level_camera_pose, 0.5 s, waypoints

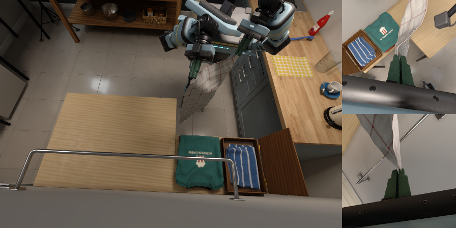R 111 520 414, -25 42 -87, 82 -38 -42, 2. L 322 516 543, -34 82 -47, -58 21 79, 2. Base. Camera 1131, 3 91 42, 100 -4 0
R528630353475542413582462458002 L580629386466582453442521579002 B500500500

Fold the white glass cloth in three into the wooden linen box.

R538634345488540409591468474000 L583633386464586464431501573000
